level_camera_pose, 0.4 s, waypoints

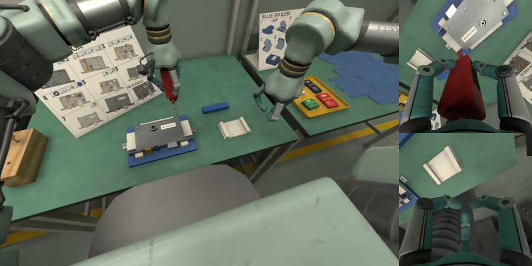R 219 367 331, 0 100 0, 73 0 -68, 15, tips 0 -15 132, 14 8 132, -13 8 133. L -99 335 417, 1 100 -1, -100 1 -9, 39, tips 0 22 146, 24 -15 146, -26 -18 146. Base. Camera 536, 0 82 57, 100 0 0
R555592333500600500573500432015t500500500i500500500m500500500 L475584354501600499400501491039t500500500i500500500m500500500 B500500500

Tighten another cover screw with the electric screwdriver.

Rm500499500 L475586354501600498400501491024t499485493i457513472m542516474
